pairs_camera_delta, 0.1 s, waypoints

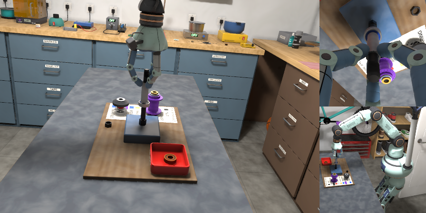R -38 -67 754, -10 91 39, -55 -38 74, 12, tips 0 -13 146, 13 7 146, -12 7 146. Base. Camera 1271, 9 -91 -40

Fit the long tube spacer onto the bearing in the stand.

position x=+0 y=+1 z=+1 rotation rx=+0.0 ry=+0.0 rz=-0.2 grip=+9 thumb thumb_x=+0 thumb_y=+25 thumb_z=-16 index index_x=-31 index_y=-18 index_z=-26 middle middle_x=+31 middle_y=-18 middle_z=-26 | base forward=+0 left=+0 turn_left=+0.0
